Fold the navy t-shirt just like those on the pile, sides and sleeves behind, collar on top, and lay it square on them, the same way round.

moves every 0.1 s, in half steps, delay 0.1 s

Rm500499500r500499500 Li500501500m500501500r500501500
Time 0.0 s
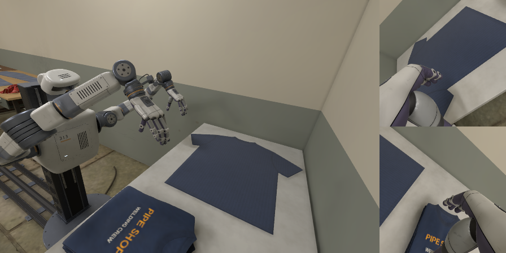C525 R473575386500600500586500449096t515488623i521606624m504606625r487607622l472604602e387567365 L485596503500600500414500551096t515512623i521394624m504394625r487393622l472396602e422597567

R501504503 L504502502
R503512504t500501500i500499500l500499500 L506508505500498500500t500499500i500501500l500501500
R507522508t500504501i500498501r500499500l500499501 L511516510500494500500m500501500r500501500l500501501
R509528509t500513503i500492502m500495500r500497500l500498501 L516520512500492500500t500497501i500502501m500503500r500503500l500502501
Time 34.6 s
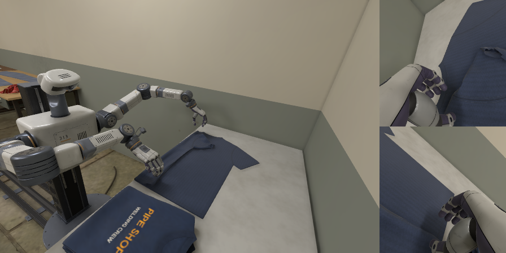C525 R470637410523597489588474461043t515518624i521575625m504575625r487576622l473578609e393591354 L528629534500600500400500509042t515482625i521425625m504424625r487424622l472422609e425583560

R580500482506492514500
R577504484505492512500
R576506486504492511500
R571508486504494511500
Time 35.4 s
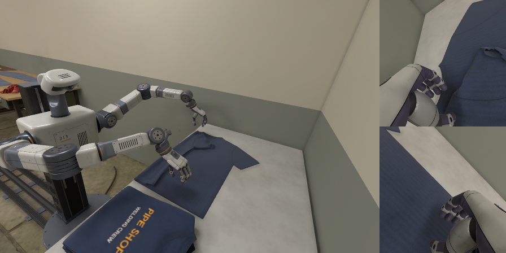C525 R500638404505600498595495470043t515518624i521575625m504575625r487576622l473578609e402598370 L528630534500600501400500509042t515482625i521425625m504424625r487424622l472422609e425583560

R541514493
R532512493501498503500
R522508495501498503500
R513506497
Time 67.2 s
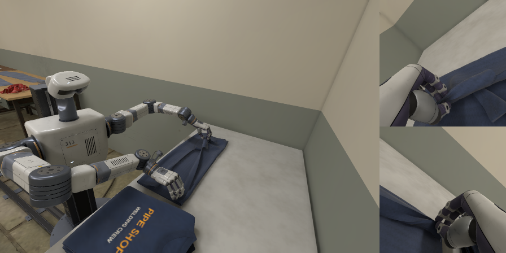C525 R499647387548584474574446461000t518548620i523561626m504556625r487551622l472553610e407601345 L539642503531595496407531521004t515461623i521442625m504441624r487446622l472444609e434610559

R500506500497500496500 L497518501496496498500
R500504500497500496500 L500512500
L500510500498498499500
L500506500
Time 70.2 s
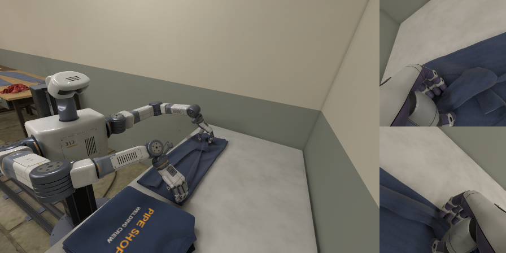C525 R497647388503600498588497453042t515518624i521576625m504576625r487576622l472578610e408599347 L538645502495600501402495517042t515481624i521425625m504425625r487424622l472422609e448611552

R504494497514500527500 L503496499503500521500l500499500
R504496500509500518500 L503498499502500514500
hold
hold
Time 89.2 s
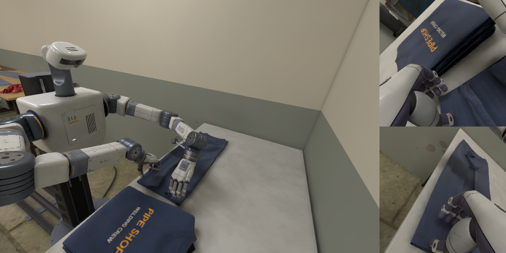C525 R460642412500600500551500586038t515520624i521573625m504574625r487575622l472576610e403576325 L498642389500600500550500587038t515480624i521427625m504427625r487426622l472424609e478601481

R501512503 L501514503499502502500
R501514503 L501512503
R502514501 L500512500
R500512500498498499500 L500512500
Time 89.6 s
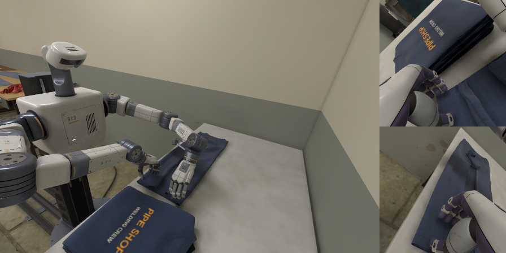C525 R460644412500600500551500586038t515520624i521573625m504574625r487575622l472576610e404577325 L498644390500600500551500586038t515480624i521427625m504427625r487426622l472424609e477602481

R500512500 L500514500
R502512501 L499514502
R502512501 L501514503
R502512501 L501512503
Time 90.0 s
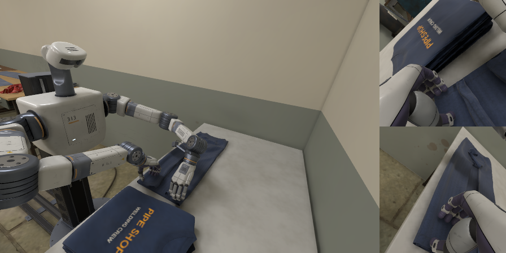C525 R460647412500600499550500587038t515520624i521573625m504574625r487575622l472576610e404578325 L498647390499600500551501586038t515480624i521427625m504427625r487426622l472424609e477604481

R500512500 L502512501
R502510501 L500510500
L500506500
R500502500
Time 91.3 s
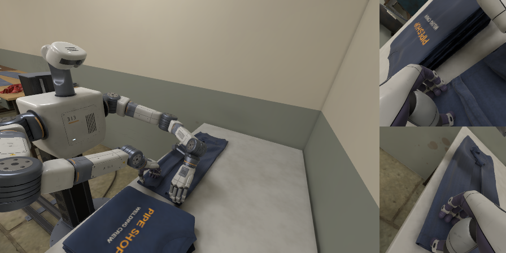C525 R460651412500600500550500587038t515520624i521573625m504573625r487575622l472576610e405580326 L498651390500600499551501586038t515480624i521427625m504427625r487426622l472424609e477606481

Li500499500
Rt500504500i500498500m500499500r500494500l500494500 Lt500495500i500502500m500501500r500506500l500506500
Rt501514497i500493499m500497499 Lt501485498i500507499m500503500
Rt502524495i500489498m500494499 L502508501t502476494i500512497m500506498
R500508500t502523493i500488497m500493498r500497500l500497500 Lt502478494i500513497m500507499r500504500l500504500
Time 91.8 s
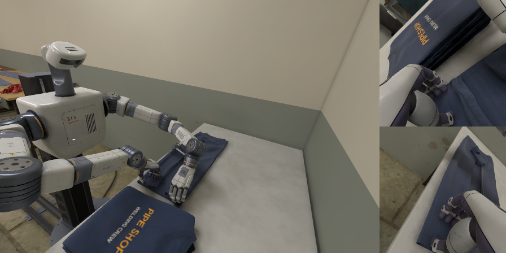C525 R460651412500600500550500586034t515523624i521571625m504572625r487570622l472572610e405581326 L498651390500600499551501586033t515476624i521429625m504428625r487430622l472428609e477606481

Rt501517495i500489498m500493499r500496500l500496500 Lt501485495i499510498m500507499r500504500l500505500
Rt500506499i500493499r500495500l500495500 Lt500497499i500505499m500504500r500504500
Rt500497502i500497500m500498501r500495500l500495499 L501506503t499504502i500501501m500502501r500505500l500505500
R501506498t500494503i500499500m500499501r500495500l500495499 L501508503t499507503i500500501m500500501
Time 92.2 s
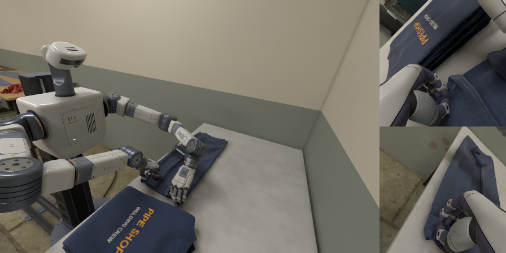C525 R460651413500600500550500586004t516544619i521562624m504565623r487566622l472568610e405581326 L498651390500600499551501586005t516457619i521440623m504436623r487435622l472433609e477606481

Rt500493503i500500501m500499501r500496500 Lt499507503i500498501r500503500l501503500
R501508498t499493503l500497500 Lt500506502i500498501m500500501r500503500l501503500
Rt499494502i500501501m500500501 L502508501t500505502
Rt499495502r500498500 Lt500505501
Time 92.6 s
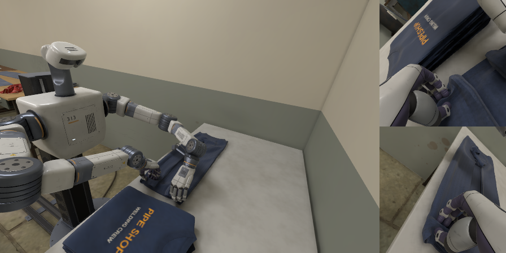C525 R460651413501600500550500587010t516538622i521561624m504563624r487561622l472563609e405581326 L498651390500600499551501586011t515464622i521440624m504436624r487439622l473437609e477606481

Rt500496501r500499500 L502510501t500504501i500497501m500499501l499500500
R499508497t500495502i500503501m500502501r500503500l500503500 Lt500505501i500496501m500498501r500497500l499496500
Rt500493501i500505501m500503501r500507500l500507500 Lt500506501i500494501m500496501r500493500l500493500
Rt500493501i500505501r500507500l500508500 Lt499507501i500493501r500492500l500493500
Rt500493501i500505501m500503501 L502508501t499507502i501493502
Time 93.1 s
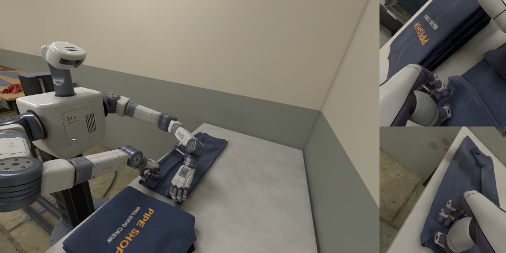C525 R460651413501600500550500587015t515533624i521562625m504564625r487562622l472564609e405581326 L498651390500600499551501586014t516467623i521439624m504437624r487438622l472435609e477606481

R501508498t500493501i500505501m500503501 Lt500507502i501493502m500496502l500498500
Rt500497501i500503501m500501501r500499500l500498500 Lt500499501i500497501m500499501r500505500l500505500
Lt501490498i500503500m500502500
R501508498t500503500i500499500r500494500l500493500 Lt502483495i500506498m500504499
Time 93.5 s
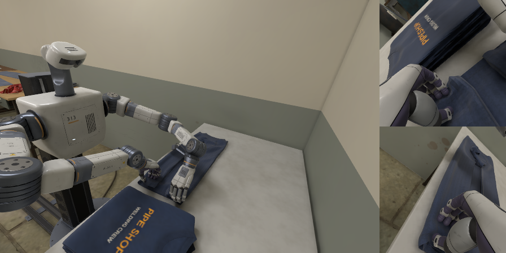C525 R460651413501600500550500586023t515528624i521565625m504566625r487567622l472569609e405581326 L498651390500600499551501586021t515471624i521436625m504435625r487434622l472432609e477606481

Rt501508498i500497499m500498499 Lt501487496r500503500l500503500
Rt501515496i500493498m500496499r500495500 Lt501486495i500508498m500504499r500502500
R501506498t502522493i500489497m500494498
Rt502520493i500489497 Lt501489495i499507498m500504499r500501500
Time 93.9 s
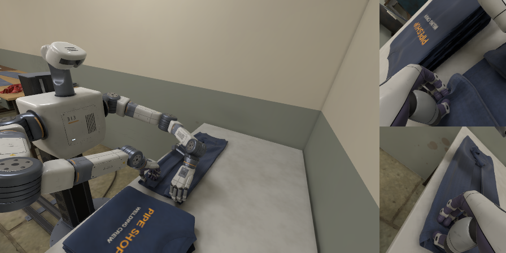C525 R460651413501600500550500586014t516534623i521562625m504564625r487561622l472563609e405581326 L498651390500600499551501586003t516458621i521440623m504438624r488439621l472437609e477606481

R501506498i499491497m500495498r500498500l501498500 L503508504t502488495i499508498m500504499r500502500l501502500
R501508498t502513495i499490497m500495499 Lt502487494m500504499
Rm500494499r500498500l500497500 Lt502487495i500509498r500502500
Rr500498500 L502510501i500509497m500505499l500502500
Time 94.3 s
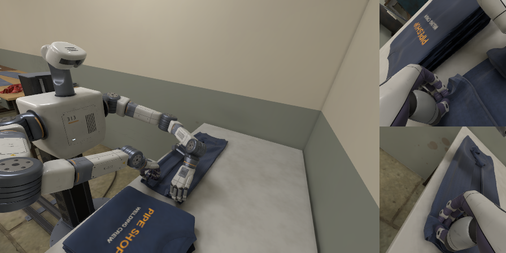C525 R460651413501600500550500587002t516543621i521559624m504561624r487559622l473561609e405581326 L498651390500600499551501586001t516457621i521441624m504440623r488441621l473439609e477606481

Rt502514494i500489496m501494498r500497499l500498500 Lt502486494r500502500
Rm501494498l500498500 Li499510497m500505499l500502500
Rt502515494 Lt502485494r500502500
R499510497i499488496m500494498 Lm501505499
Li500510496l500501500
Rm500493498r500498500l500499500 L504510502t502484493i500511496m501506498r500502500
Rt502515493 Lm500506498l500501500
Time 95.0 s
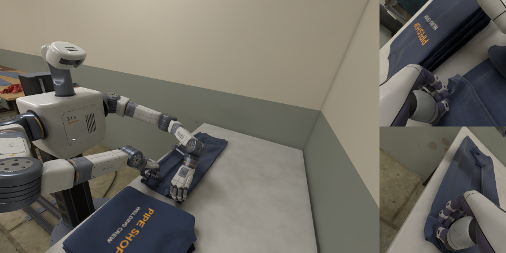C525 R460651413501600500550500587001t516543621i521559625m504560625r487557621l472558609e405581326 L498651390500600499551501586000t516457621i520442624m504441624r487444622l473442609e477606481

Rt502516493i500487496
hold
R499506497 L502506501
R500500496m500493497r500498500l500499500 L502500501
R500492496i499487495m500492497 L502492501503500499500
R498482495t502517492 L501482498l500501500
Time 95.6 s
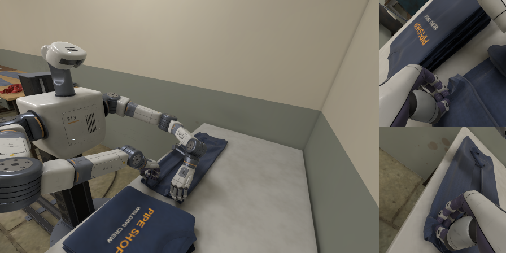C525 R460651412500600500550500587001t516543622i522558625m504560625r487555622l472556609e405581326 L498651390500600499551501586000t516457622i521441625m504441625r487445622l473443609e477606481

R497472496 L499472497503500499500t502483493i499512496m500506498
R496466494501502503500 L496466494
R496462494l500499500 L496462494r500501500
R495458491t502518492 L495458491499498502500t502482492i500514495m501507497r500502500l500501500
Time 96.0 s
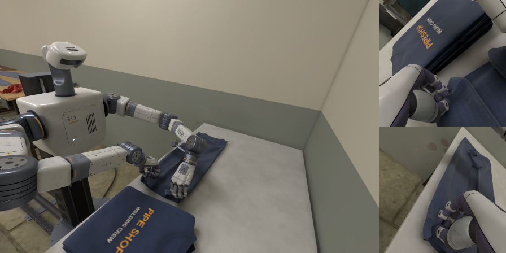C525 R460646411499600500551501586001t516543622i522558625m504559625r487554622l472556609e404579325 L498646389500600501551499586000t516456622i520441625m504442625r487445622l473444609e477604480

R494454490 L495454488496498503500
R492452485r500499500e483472489 L492452485496500505500
R489450481i498486495 L491450482494500504500
R488446479 L488448479494500504500
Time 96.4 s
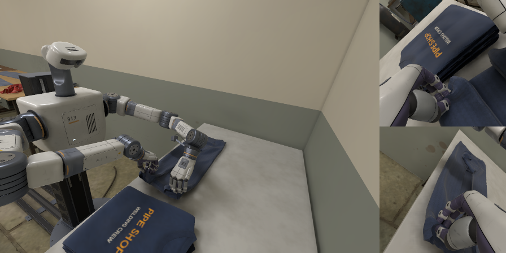C525 R459637409499600500551501586001t516543622i522558625m504559625r487554622l472555609e401575323 L497637387498600499550502586000t516456622i521441625m505442625r487446622l472445609e478601479

R486444475 L486446473494500504500
R485444472 L485444471494500504500e501472485
R484444470m501493497 L485444471494500504500
R484444470 L484444470491500505500
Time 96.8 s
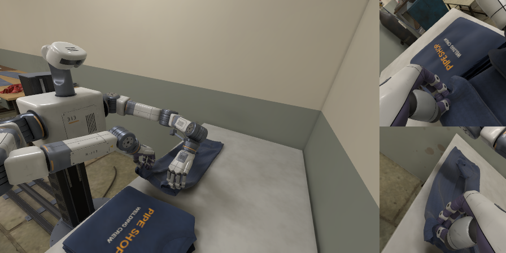C525 R456627405499600500551500586001t515543622i520558625m504559625r487553622l472555609e395570319 L494628382496600495550506586000t516456622i521441625m505442625r487446622l472445609e478597476

R482444469e466476483 L482446469491500505500
R482446469 L483448467494500504500
R483446467 L483446467494500504500
R481450466 L481450466494500504500
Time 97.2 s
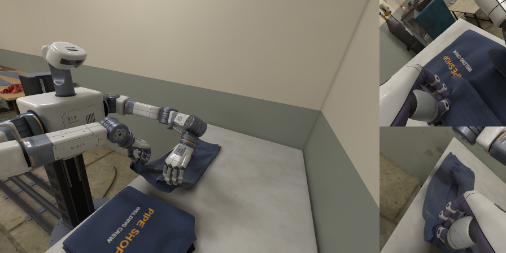C525 R452615398499600500551500586001t515543622i520558625m504559625r487553622l472555609e389566316 L491616375493599489550513586000t516456622i521441625m505442625r487446622l472445609e478592472

R481452466 L483454467494500504500
R481454466 L482456464494500504500
R481456466 L481456466494500504500
R481460466e466486488 L481460466494500504500
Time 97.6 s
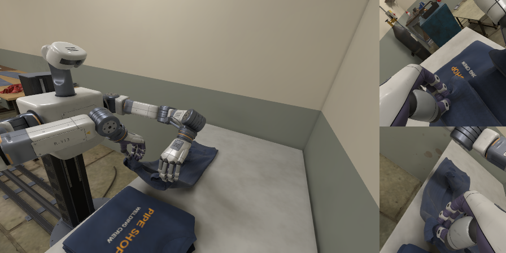C525 R449607393499600500551500586001t515543622i520558625m504559625r487553622l472555609e382564313 L487608370491599486550517585000t516456622i521441625m505442625r487446622l472445609e477589466

R483462467 L482464469494500504500
R484464470 L485468471495500502500
R485470472 L485470472495500502500
R486474473 L486472473495500502500
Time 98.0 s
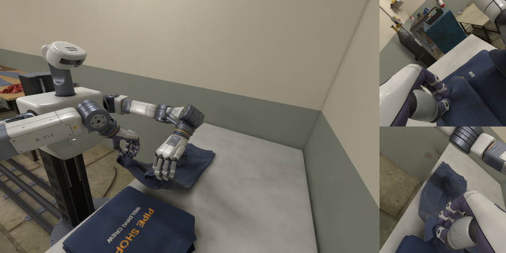C525 R445599386499600500551500586001t515543622i520558625m504559625r487553622l472555609e376562310 L484600363488598482549521584000t516456622i521441625m505442625r487446622l472445609e475586461

R487478476 L486478478
R490480480 L489482481497500501500
R492484485 L492486485497500501500
R495488488 L495488488
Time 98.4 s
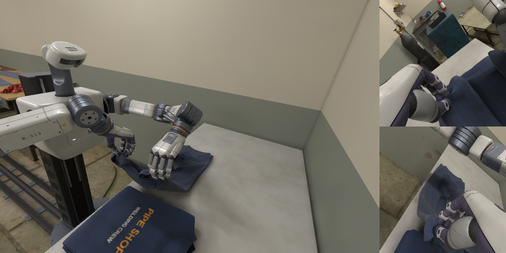C525 R443594381499600500551500586001t515543622i520558625m504559625r487553622l472555609e371562309 L481595358487597480549524584000t516456622i521441625m505442625r487446622l472445609e474583457

R495492493 L497492492
hold
R500500500
hold
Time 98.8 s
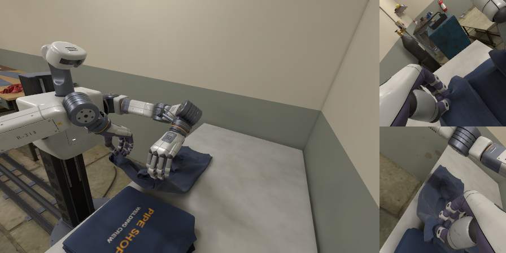C525 R442593380499600500551500586001t515543622i520558625m504559625r487553622l472555609e370562309 L480594357487597479549525584000t516456622i521441625m505442625r487446622l472445609e473582456

hold
R500500500
hold
R499498502 L499498502
R503496508 L503496508499498502500
R508492515501500498500 L508492515e506492519
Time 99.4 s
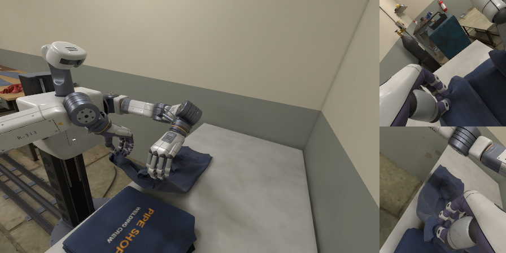C525 R442593380499600500551501586001t515543622i520558625m504559625r487553622l472555609e370562309 L480594357487597479549525584000t516456622i521441625m505442625r487446622l472445609e473583456

R512488521 L514488522e506492523
R514486525504500497500 L515486528
R515486529 L514486531497500501500
R516486530504500497500e519486511 L517484533497498501500
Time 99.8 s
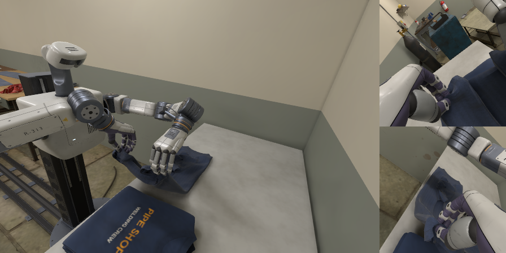C525 R444591384500600501551499586001t515543622i520558625m504559625r487553622l472555609e373561310 L482592361487597478548525584000t516456622i521441625m505442625r487446622l472445609e474581459

R518486536504500497500e523482516 L520484537497498501500
R519484538504500495500 L522482542
R521484544504500495500 L523482545497498501500
R524484545506500496500 L524484547
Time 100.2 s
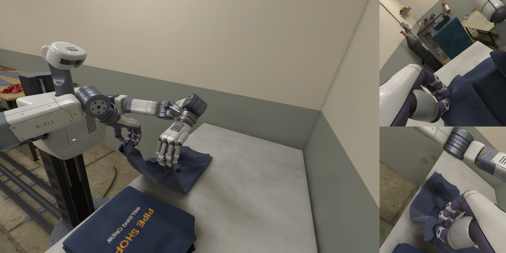C525 R448589390502600503551496586001t515543622i520558625m504558625r487553622l472555609e378558313 L486589368486596477547527584000t516456622i521441625m505442625r487446622l472445609e476582465

R525488550506500496500 L526488551496498503500
R527492553506500496500 L528490556496498503500
R528494556506500496500e540484531 L531494560499496502500e507502550
R531494560506500496500e540482533 L532494562500496500500
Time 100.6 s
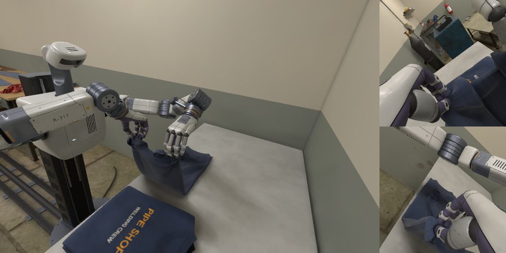C525 R452586400504600507550492586000t515543622i520558625m504558625r487553622l472555609e385557317 L491586377486596474546530584000t516456622i521441625m505442625r487446622l472445609e478583473

R532494562506500496500 L531494564500496500500
R533496565507500495500 L532496567497494501500
R534498568507500495500 L535498569
R535500569509500495500 L537500569499494502500
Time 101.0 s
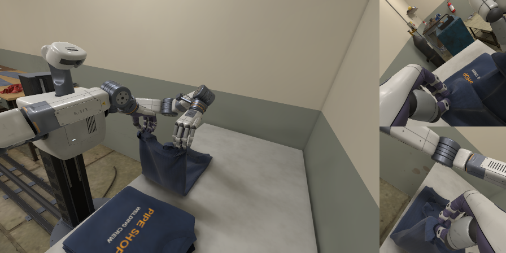C525 R459585412507599511550487586000t515543622i520558625m504558625r487553622l472555609e393554323 L497585389486595473543530585000t516456622i521441625m505442625r487446622l472445609e479583483

R535504569509500495500e544496542 L537502569
R535508569510502494500e541496543 L536510571500494500500
R535518570508502493500e539496544 L536518571500494500500
R536526571508502493500e541502544 L535528573500494500500
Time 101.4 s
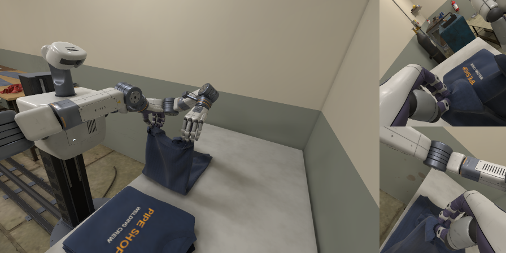C525 R466586425510598516550481585000t515543622i520558625m504558625r487553622l472555609e402553331 L505586403487595472540531586000t516456622i521441625m505442625r487446622l472445609e480585492

R536538571509502495500e543508548 L536536571500494500500
R535542569509504495500 L536542571500494500500
R534548566509502495500r500499500 L535546569500494500500e491516551
R534548566510502494500 L534548568502494501500e488518547
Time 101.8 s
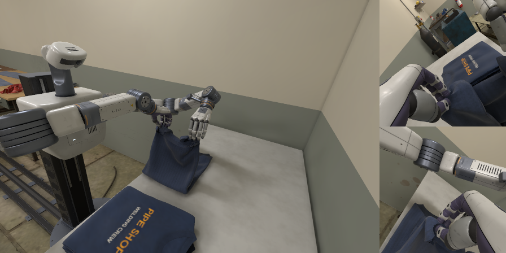C525 R473592439513597521550475583000t515543622i520558625m504559625r487553622l472555609e410554340 L512592416488595471536531588000t516456622i521441625m505442625r487446622l472445609e478589502

R532548562507502495500 L531548564503494499500e489518541
R531548560507504495500 L532550562503494499500e490520535
R530550557507504495500 L531552560e489518532
R530554557507502495500 L530554557503496499500
